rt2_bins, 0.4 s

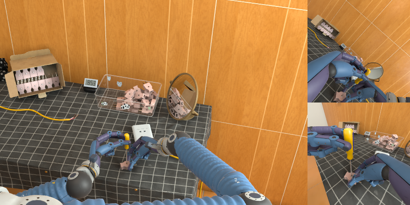R 677 -294 628, -31 56 -77, 88 47 -1, 15, tips 17 20 145, 15 61 142, 7 37 67, -9 32 59. L 665 -276 744, 67 -74 -1, -74 -67 -4, 13, tips 17 -27 145, 24 -55 142, 7 -55 142, -9 -29 61. Camera -521 -616 1936, 76 15 -64, 22 -97 3

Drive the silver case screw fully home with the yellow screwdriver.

0 128 128 128 128 128 128 255 128 128 128 128 128 128 128 128 128 128 128 128 129 129 128 128 128 101 255 128 128 128 128 128 128 128 128 128 128 128 128
